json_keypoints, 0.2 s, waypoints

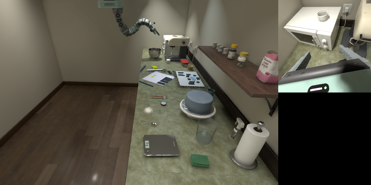R 696 204 1274, 62 35 -70, 49 -87 0, 110. Base. Camera 579 -2506 1727, -5 86 -50, 100 6 0
{"arm": {"points": [622.2, 162.4, 1358.6, 664.3, 260.9, 1274.1, 728.6, 147.9, 1274.4]}, "base": [0.0, 0.0, 0.000]}

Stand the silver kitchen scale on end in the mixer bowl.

{"arm": {"points": [623.0, 162.9, 1359.2, 665.0, 261.4, 1274.6, 729.4, 148.4, 1275.0]}, "base": [-7.8, -3.1, 0.000]}
